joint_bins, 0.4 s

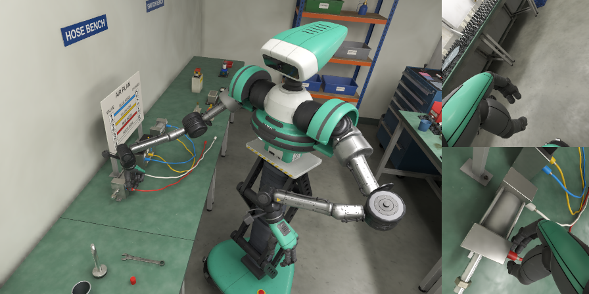R joints 41 25 -16 46 20 -97 136, 514 -411 62, 28 25 -93, -75 -55 -37, 17, tips 12 30 123, 23 61 124, 6 63 125, -10 42 56, -22 41 51. L joints 50 64 -77 127 46 -115 154, 311 299 173, 0 0 -100, 5 -100 0, 32, tips 15 -23 124, 24 -71 125, 6 -71 125, -10 -40 66, -22 -39 59. Torso joints 402. Base. Camera 869 597 992, -55 -62 -56, -77 63 6

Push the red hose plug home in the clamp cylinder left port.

122 129 127 137 128 128 124 56 129 129 128 128 128 129 128 127 129 128 128 131 129 126 132 128 128 128 128 128 128 128 86 128 128 128 128 128 128 128 128 128 128 128 128 128 128 128 128 128 128 128
